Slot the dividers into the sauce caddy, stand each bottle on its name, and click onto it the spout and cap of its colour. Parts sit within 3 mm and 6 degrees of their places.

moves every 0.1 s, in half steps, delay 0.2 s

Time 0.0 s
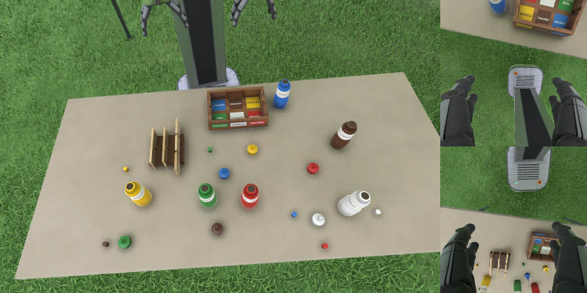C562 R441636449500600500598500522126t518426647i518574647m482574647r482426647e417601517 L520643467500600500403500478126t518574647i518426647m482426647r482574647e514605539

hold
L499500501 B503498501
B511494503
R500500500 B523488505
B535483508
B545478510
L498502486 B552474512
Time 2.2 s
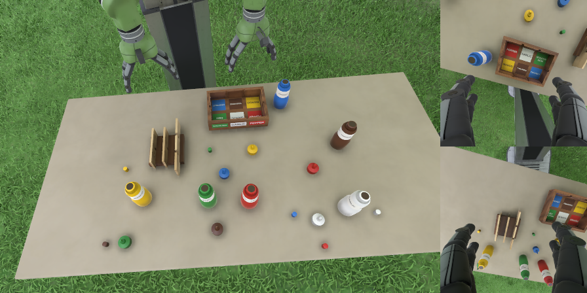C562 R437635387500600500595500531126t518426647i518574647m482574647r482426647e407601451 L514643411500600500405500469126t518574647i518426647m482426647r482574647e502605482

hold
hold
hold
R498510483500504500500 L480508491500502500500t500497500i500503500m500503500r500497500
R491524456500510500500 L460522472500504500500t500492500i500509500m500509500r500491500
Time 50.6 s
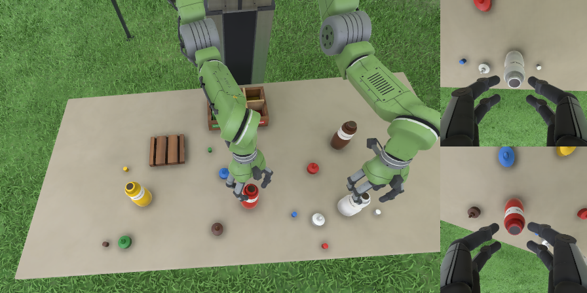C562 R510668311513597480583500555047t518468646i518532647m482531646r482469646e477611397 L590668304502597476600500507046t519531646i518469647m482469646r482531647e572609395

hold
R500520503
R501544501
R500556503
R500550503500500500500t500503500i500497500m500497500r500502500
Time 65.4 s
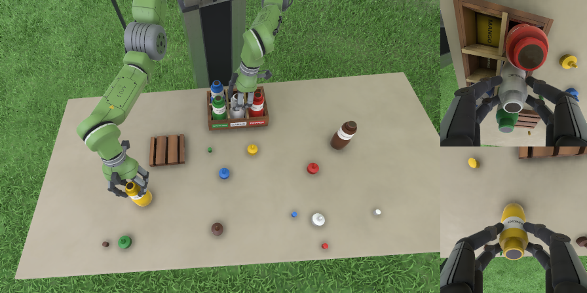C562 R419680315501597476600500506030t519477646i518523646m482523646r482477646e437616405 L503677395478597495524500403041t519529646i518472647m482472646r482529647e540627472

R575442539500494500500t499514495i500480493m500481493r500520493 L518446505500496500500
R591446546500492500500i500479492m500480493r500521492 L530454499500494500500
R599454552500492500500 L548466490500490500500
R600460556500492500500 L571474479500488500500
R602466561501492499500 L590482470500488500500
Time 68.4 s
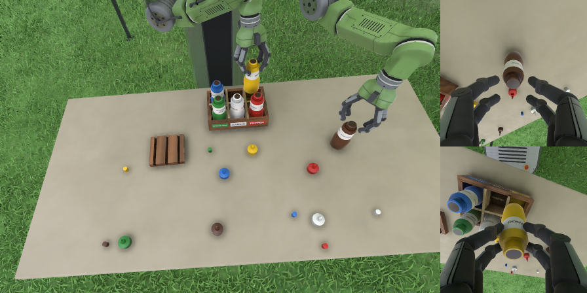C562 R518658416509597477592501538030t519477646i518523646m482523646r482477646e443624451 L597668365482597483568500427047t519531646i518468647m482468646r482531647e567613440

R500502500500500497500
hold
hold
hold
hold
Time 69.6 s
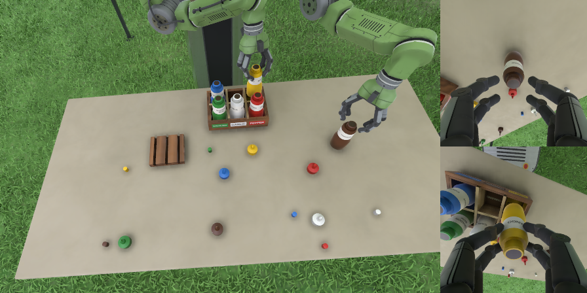C562 R520663415509597477592500539030t519477646i518523646m482523646r482477646e444626450 L597668365482597483568500427047t519531646i518468647m482468646r482531647e567614441

R500554497 L497556503
R499558499 L499550501t500498500i500503500m500502500r500497500
R497550503 L497534503t500496500i500505500m500505500r500495500
R497536503t500511497i500484495m500485495r500516495 L498514504i500505500
R497520503t500504499i500495499m500495499r500505499 Lt500496500i500505500m500505500r500495500
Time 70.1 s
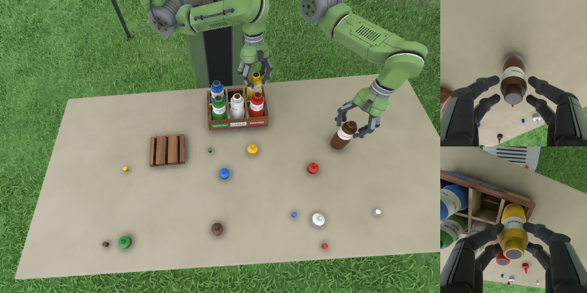C562 R520673414508598479592501539030t519477646i518523646m482523646r482477646e443628451 L597678365482597484568501427047t519531646i518468647m482468646r482531647e567615440

R499508501t500499500i500501500m500501500r500499500 L499500501t500496500i500505500m500505500r500495500
R499504501t500499500i500501500m500501500r500499500 L499502501i500505500r500495500
Rt500498500i500502500m500502500r500499500 Lt500496501i500505500m500504500r500499500
R499502501t500498500i500502500m500502500r500498500 L499502501t499501501i500501500m500501500r500499500
R499494501t500494500i500506500m500506500r500495500 L499502501t499495499i500508498m500508498r500491498
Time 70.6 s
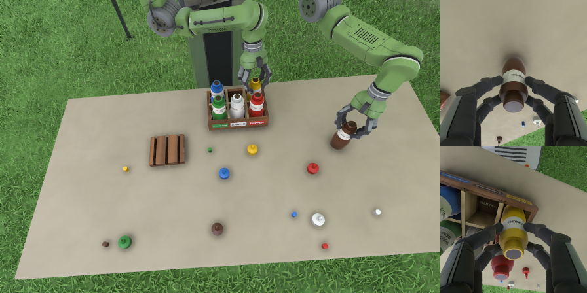C562 R520678415509597479592500539033t519476646i518525646m482524646r482475646e442629451 L597681365482597484568500427034t519525646i518475647m482475646r482525647e567615440

R499474501t500493500i500506500m500507500r500493500 L499500501t500490496i500517494m500516495r500482494
R499452501t500495500m500505500r500495500 L499494501t500485494i500522491m500522492r500476491
R498438504500504500500i500502500 L493478504500502500500t500486495i500521492
R494436508501508501500 L486456508499504499500r500478492
R487442504501512501500 L468438516499508499500
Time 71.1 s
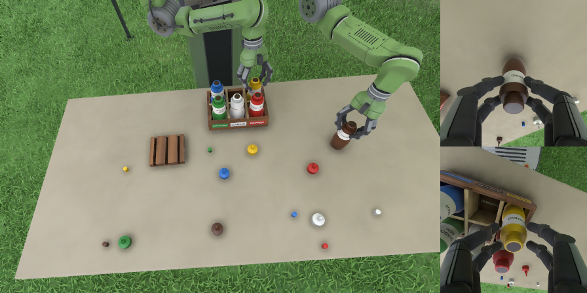C562 R520673414509597479592500539046t519469646i518531647m482531646r482469646e443628451 L597681365482597484568500427030t519523646i518477646m482477646r482523646e567616440

R479452495500516500500 L451428527500512500500
R465464481500520500500e496482504 L434422532501516501500e484502512
R453474465501522501500 L424422536501516501500
R436486445501526501500 L417428540500518500500
R425494430500528500500 L413436544500518500500
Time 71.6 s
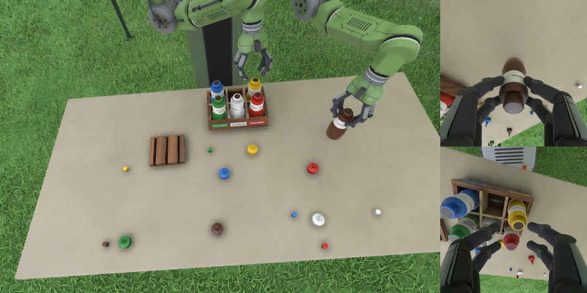C562 R517660413506598479596500528047t519468646i518531647m482531646r482469646e444625451 L588667370481597485562500421030t519523646i518477646m482477646r482523646e562617446

R420500422499530501500 L408440546501518501500
R419502417499532501500 L405446548501516501500
R419506414500534503500 L403452546501518501500
R422508412500534500500 L400454543501518501500
R425508409499534501500 L400456543501518501500
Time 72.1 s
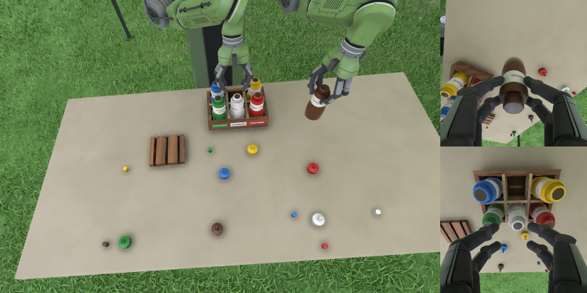C562 R498658395501598480600500504047t519468646i518531647m482531646r482469646e442623455 L566651381480597487550499413030t519523646i518477646m482477646r482523646e552617456

R425508409499536501500 L401458547501518501500
R425508409500536503500 L401466553503518503500
R426506410500536500500 L399472557501516501500
R430502418500534500500 L399480560501514501500
R434498428499532501500 L399486560501514501500
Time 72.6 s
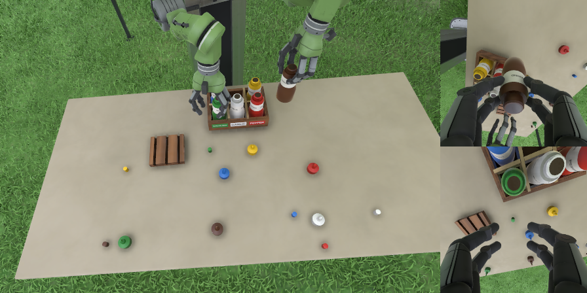C562 R479661372495598482596500473047t519468646i518531647m482531646r482469646e449624449 L541640392479597491536499407030t519523646i518477646m482477646r482523646e544612467

R435492440499530501500 L401496561501514501500
R429486451499530501500 L402502560500514503500
R416478455500532500500 L414510557500512503500
R406474457500536500500 L427520550501512501500
R399470458500538500500 L444534548501512501500
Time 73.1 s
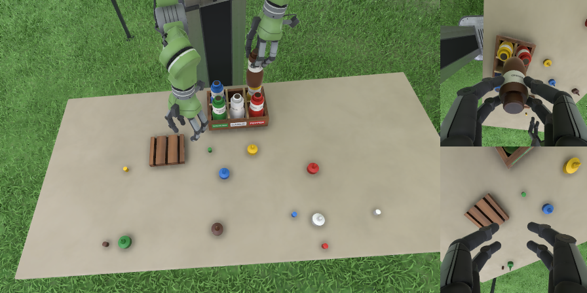C562 R461660355490598485585500447047t519468646i518531647m482531646r482469646e452624436 L516638407478597494525499403030t519523646i518477646m482477646r482523646e542613478

R402470461500538500500 L459548544501512501500
R417474468500530500500 L476558536501512501500
R438478479499522501500 L488564525501512501500
R466486491500512503500 L497560506501512501500
L502554487500510500500
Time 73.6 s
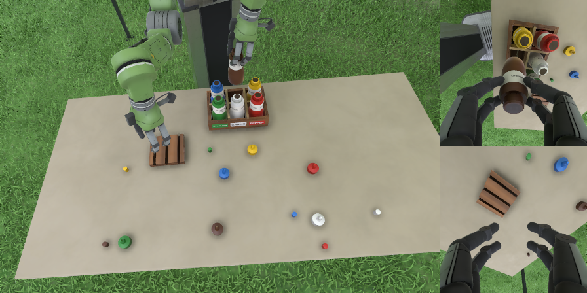C562 R436653344488599489564500423047t519468646i518531647m482531646r482469646e448619423 L503648418477597496515500401030t519523646i518477646m482477646r482523646e544622484

L505542470500508500500
L505530465499506501500
L503514475
L502504493
hold
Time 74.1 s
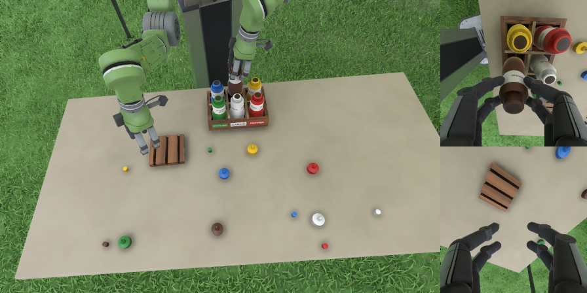C562 R432652342486598490560500420047t519468646i518531647m482531646r482469646e447618420 L502661414476597499506501400030t519523646i518477646m482477646r482523646e543627482

hold
hold
hold
L501498501
R503498503
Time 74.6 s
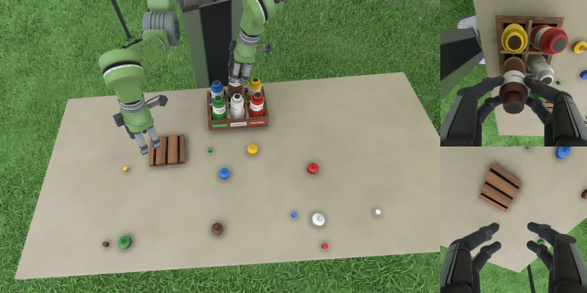C562 R432652343486598490560500420047t519468646i518531647m482531646r482469646e447618421 L503662413476597499506500400030t519523646i518477646m482477646r482523646e543627482

L503498503
R503498503
hold
hold
R484518501500490497500t500505500i500494500m500495500r500505500e493516498 L500516503501500499500e499516496
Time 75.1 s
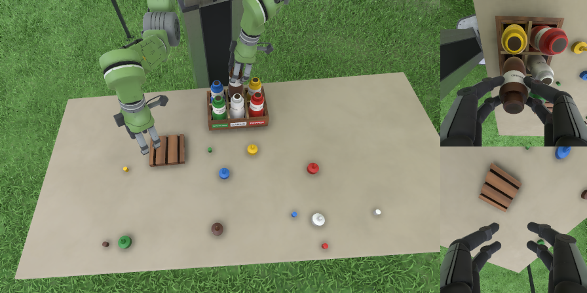C562 R432652343486598490560500420047t519468646i518531647m482531646r482469646e447618421 L503662413476597499506500400030t519523646i518477646m482477646r482523646e543627482

R468538498502480496500t500511500i500489500m500489500r500511500 L498536504502500496500
R455556496504472496500t500502500i500496500m500496500r500503500 L498556504
R449558493504466496500t500507498i500489497m500489497r500511497 L499558501500500500500
R446566496506464494500t500503500i500497500m500498500r500502500 L500554503
R448564494504464496500i500496500m500496500r500504500 L501540504t500490497i500515496m500515495r500484495
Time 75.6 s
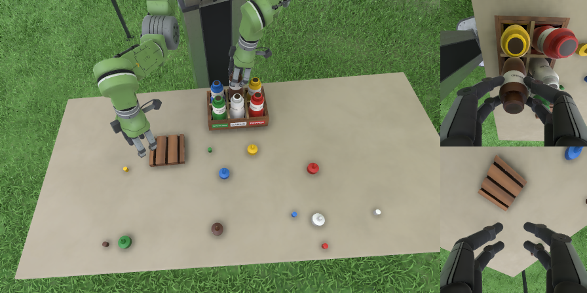C562 R427659342489599490569500428032t519476646i518524647m482524646r482476646e445621420 L503669413478598499506501400030t519523646i518477646m482477646r482523646e544630483

R448564494504464496500t500502501 L501522504t500497499i500505499m500505499r500494499
R448564494506464497500t500503499i500495499m500495499r500505499 L503510503t500501500i500499500m500499500r500501500
R448566494506464497500t500509497i500486496m500486496r500514496 Lt500501500i500499500m500499500r500501500
R448566494506464497500t500502500i500498500m500498500r500502500 L501502501t500502500i500499500m500499500r500502500
R446566493506464497500t500506499i500493498m500493498r500507498 L501500501t500502500i500498500m500498500r500502500
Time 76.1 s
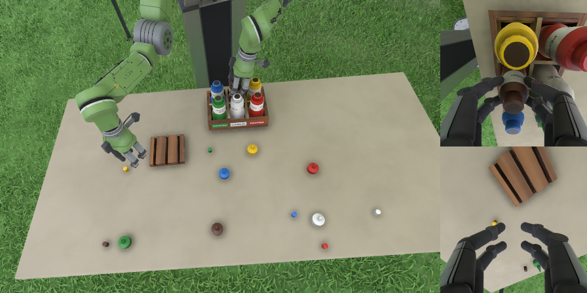C562 R414676340497600493589500454024t519479646i518520646m482520646r482480646e439623417 L503678414477597499506501400032t519524646i518476647m482476646r482524647e544631485

R449562493506466500500t500495502i500508503m500507503r500493503 L501494501t500506500i500494500m500494500r500506500
R456552495504470502500m500506502r500494502 L501474501i500493500m500493500r500507500
R468540498503476500500i500507502 L503450503r500505500
R482522501503486500500 L504436504499494499500i500498500m500498500
L508436503500488497500t499498501i500503500m500503500r500497500
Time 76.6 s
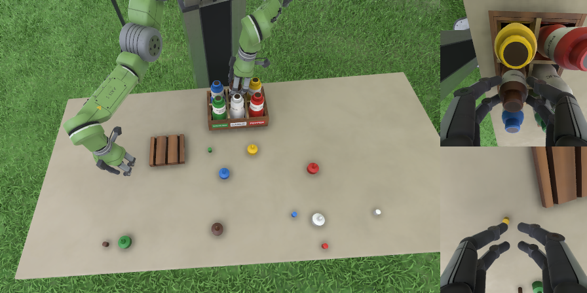C562 R400693338500600499598500482019t519482646i518517646m482517646r482483646e431620409 L503676413477597499506501400042t519529646i518471647m482471646r482529647e544631484

R501498501499500501500 L512442492502480496500t499496501i500505500m500505500r500495500
L518450478503474494500i500505500r500495500
R501498501 L517464457502470493500t500496500i500505500m500505500r500495500
L516476438502468493500t500496499i500504499m500504499r500495499
L515492425503464492500t500491497i500511497m500511497r500489497
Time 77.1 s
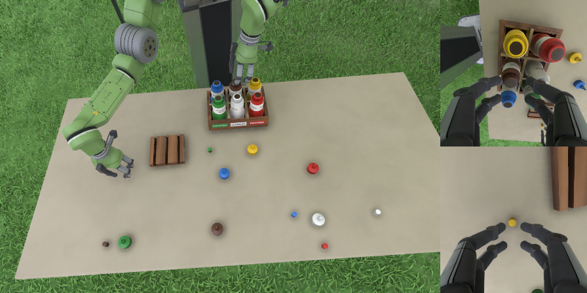C562 R398696338500600500599500488024t519480646i518520647m482520646r482480646e429618406 L505661411480598497519501402039t518527647i518472647m482472646r482528647e543628480

L518502417503462492500t500498500i500502500m500502500r500498500
L519514413503460492500t500501501i500499501m500499501r500502501
L519524410503460492500
L518542414503460492500
L516558418502460493500
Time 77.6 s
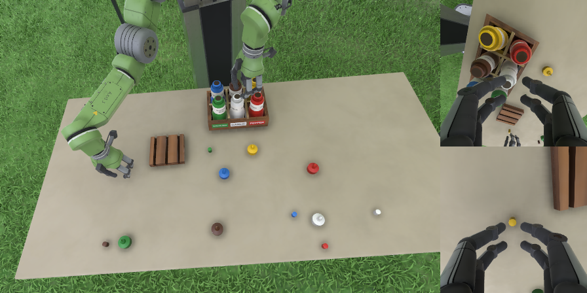C562 R398696337500600500599500488024t519480646i518520647m482520646r482480646e429619407 L509660391489599495549501413028t518522646i518478646m482478646r482522646e537626463

L515572423503460494500
L513580427503462494500
L517584431503462494500
L517582437503464494500
L511572454503470497500
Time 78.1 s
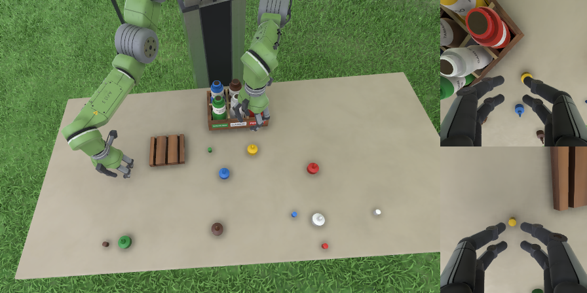C562 R398696337500600500599500488024t519480646i518520647m482520646r482480646e429619407 L514675370497600498576501435032t518524647i518476647m482476646r482524647e534625446

L505558473501478499500
L502536490499488499500
hold
hold
hold
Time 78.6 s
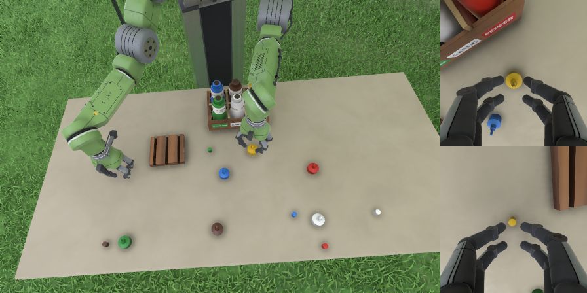C562 R398696337500600500599500488024t519480646i518520647m482520646r482480646e430619407 L516692359500600501589500455032t518524647i518476647m482476646r482524647e532620433

L503516503499500501500
L503532503
L503538503499500501500
L503534503t500497500i500503500m500502500r500497500
L501524501t500494500i500505500m500505500r500495500
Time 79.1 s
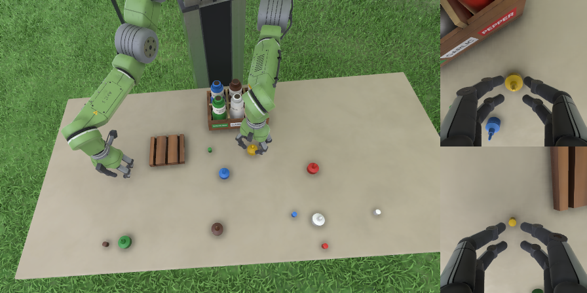C562 R398696337500600500599500488024t519480646i518520647m482520646r482480646e429619407 L516696359500600500589500455032t518524647i518476647m482476646r482524647e532620434

L501516504r500495500
L500508503t500494500i500505500m500505500r500495500
L500506503t500494500i500505500m500505500r500495500
Lt500499500i500505500m500501500r500495500
L503502503t500498500i500501500r500499500
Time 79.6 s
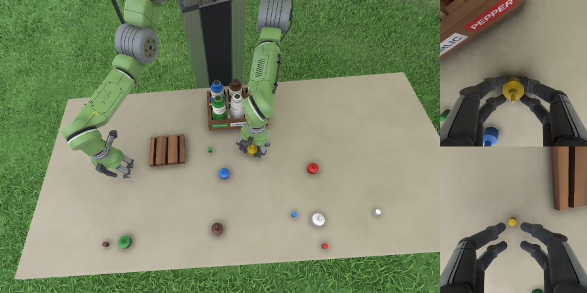C562 R398696337500600500599500488024t519480646i518520647m482520646r482480646e429619407 L516702359500600500589500455021t518518647i518481647m482480646r482520647e532620433

L503504503t500495498i500506498m500506498r500494498
Lt500491497i500510496m500511496r500490496
L501504504i500511496r500490496
hold
Lm500510497
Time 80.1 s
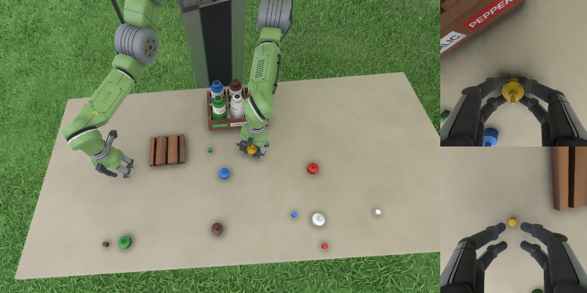C562 R398696337500600500599500488024t519480646i518520647m482520646r482480646e429619407 L516702359500600500589500455016t518515647i518483646m482482646r482517646e532619432

L501496504i500509497
L501476510
L501452516
L499426531
L499410548
L497400561
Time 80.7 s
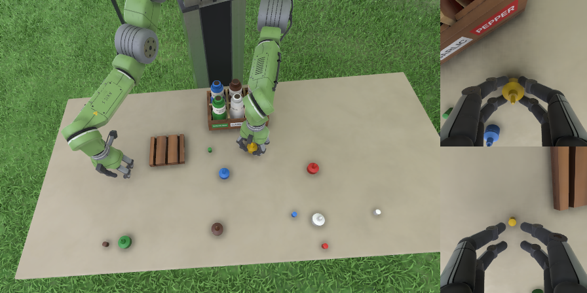C562 R398696337500600500599500488024t519480646i518520647m482520646r482480646e429619407 L516698360500600499589500455015t519514647i518484646m482482646r482516646e533621435

L495400568
L495402573
L497408575
L499420575
L501434576
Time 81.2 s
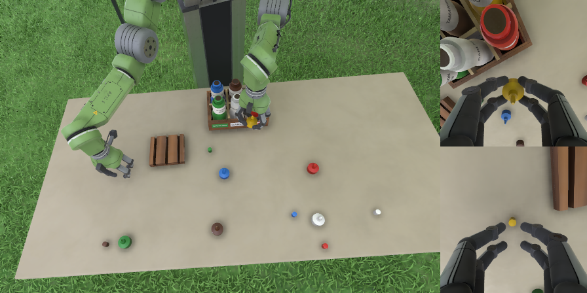C562 R398696337500600500599500488024t519480646i518520647m482520646r482480646e429619407 L515674375500600498589500455015t519514647i518484646m482482646r482516646e535626450

Re499502499 L506454582e513478560
Re499504499 L513474587e521474574
Re499504499 L521492598e526478591
Re499504499 L526504605e531484600
L522510593e527488590
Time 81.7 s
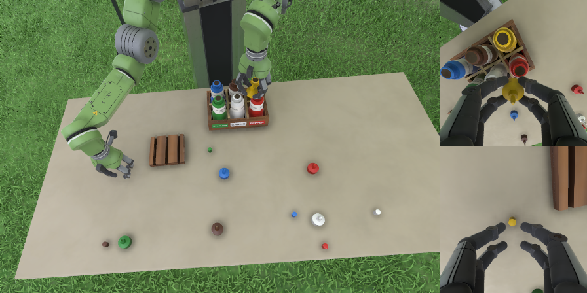C562 R398696337500600500599500488024t519480646i518520647m482520646r482480646e429619407 L516659395499600499589500455015t519514647i518484646m482482646r482516646e538623465

L517512570
L509510538
hold
hold
hold
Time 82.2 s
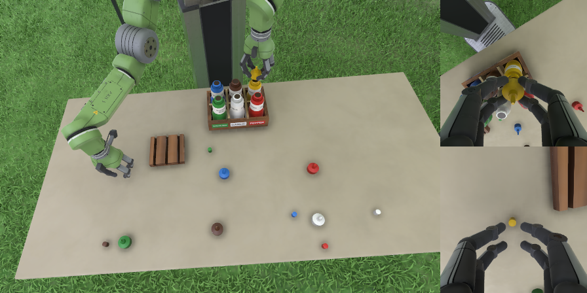C562 R398696338500600500599500488024t519480646i518520647m482520646r482480646e429619407 L521661415499600499589500455015t519514647i518484646m482482646r482516646e544621485

R499512501 L503508503
R497526503t500503500i500497500m500498500r500502500 L504520504503500500500
R500526503t500505500i500495500m500495500r500505500 L503524503
R500516503i500495500 L501524501
R500508500t500505500i500495500m500495500r500505500 L501522501
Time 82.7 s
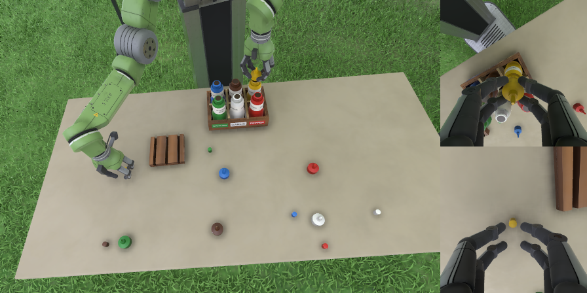C562 R398699337500600500599500488023t519480646i518519647m482519646r482480646e429619406 L521663415500600500589501455015t519514647i518484646m482482646r482516646e544622485

R501504501t500505500i500495500m500495500r500505500 L501520501t500495498i500507498m500507498r500493498
R501502501i500495500m500495500r500505500 L501514504t500498499i500502499m500502499r500498499
R501502504t500499500i500500499m500495500r500505500 L501508504t500501500i500499500m500499500r500501500
R501502504i500500499m500495500r500505500 Lt500501500i500499500m500499500r500501500
R501502504m500495500r500505500 L501498501t500502500i500498500m500498500r500502500
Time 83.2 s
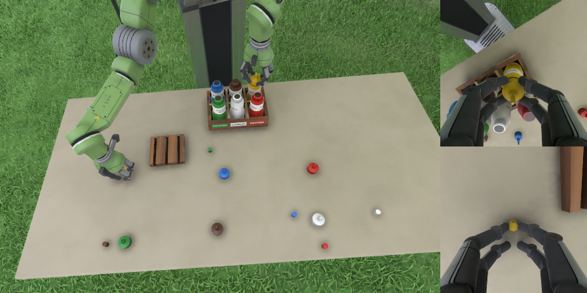C562 R397702337500600500599500488012t519486647i518514647m482512647r482488647e428618405 L521669415500600501589501455015t519515647i518483646m482482646r482517646e544624485

R501502501m500495500r500505500 Lt500503500i500498500m500498500r500502500
Rt500503499i500497499m500498499r500502499 L501496501t500508500i500494500m500494500r500506500
Rt500507498i500492498m500493497r500507497 L501486501i500494500m500493500r500506500
R500494503t500509497i500489496m500491495r500509495 L501476501t500498500i500503500m500502500r500497500
R500482503 L499474499i500505500m500504500r500496500
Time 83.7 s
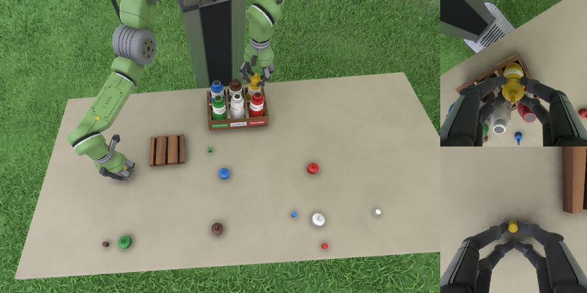C562 R397703337500600500599500488013t519485647i518514646m482507647r482493647e428618405 L521669415500600501589501455023t519519647i518480646m482479646r482520646e544624486

R501468501m500491496r500509496 L494480494i500505500m500504500
R501464501i500490496 L491488484t500497500i500504500m500504500r500496500
R501468501 L489494477i500502500m500504500
R500480503 L492500483i500501500m500501500r500500501
L496504496m500503500r500499500
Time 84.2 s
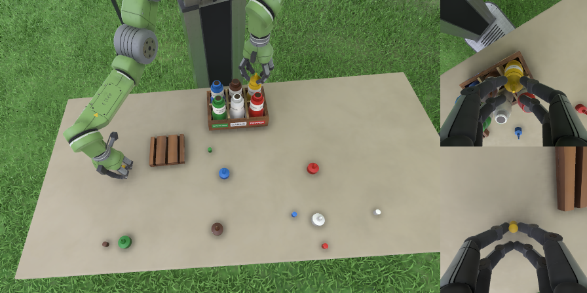C562 R397698337500600500599500488009t519487646i518513646m482506646r482494646e429619406 L520664413500600501589501455019t519517647i518482646m482479646r482518646e543622483

L499512501
R503498503 L500520503
L503528503
L503536506
L504538504t499500500
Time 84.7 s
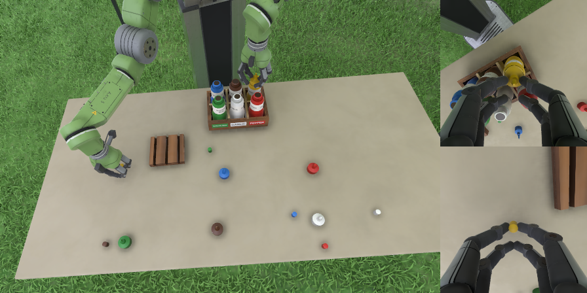C562 R397695337500600500599500488009t519487646i518513646m482506646r482494646e429619406 L518665410500600501589501455017t519516647i518483646m482483646r482517647e543623480

L504532504i500499502r500499500
L504512504t499500501m500499500r500500499
L506488506t499502501i500498502m500498500r500502500
L504464504t500503501i500497502m500497500r500504500
Re500500500 L503440503m500497500e500464500
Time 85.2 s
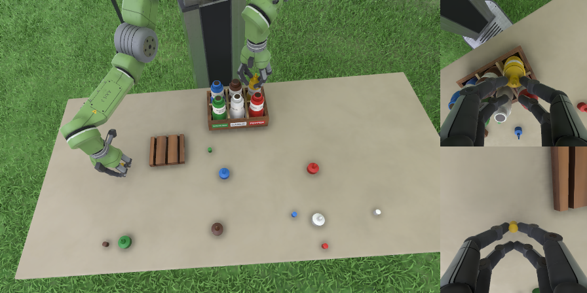C562 R397695338500600500599500488009t519487646i518513646m482506646r482494646e429619406 L518666410501600501589500455018t519517646i518483645m482484646r482516646e542623479

Re500502500 L501436504e500452497
Re500502500 L501444507e499454496
L501466504
hold
hold
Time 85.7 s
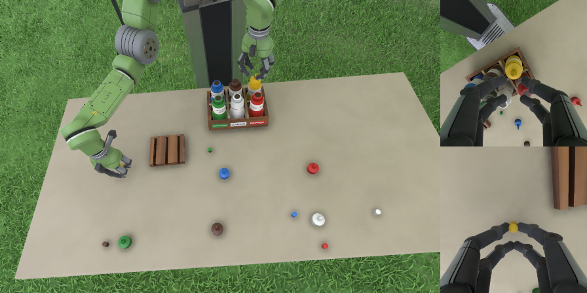C562 R397695337500600500599500488009t519487646i518513646m482506646r482494646e429620407 L519654410500600501589501455023t519520647i518480647m482480646r482520646e542615479

hold
hold
hold
R500496506
L501500504
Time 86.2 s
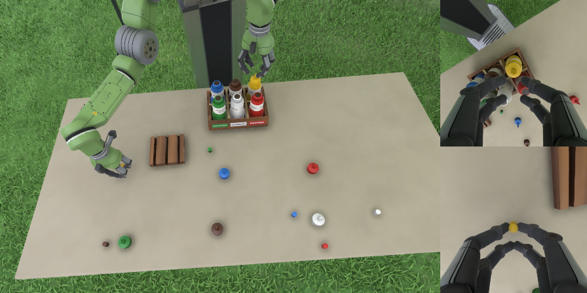C562 R397696337500600500599500488009t519487646i518513646m482506646r482494646e429620406 L519653410500600501589501455023t519520647i518480647m482480646r482520646e542614479

hold
hold
hold
B501502496
B505508486
B511516471
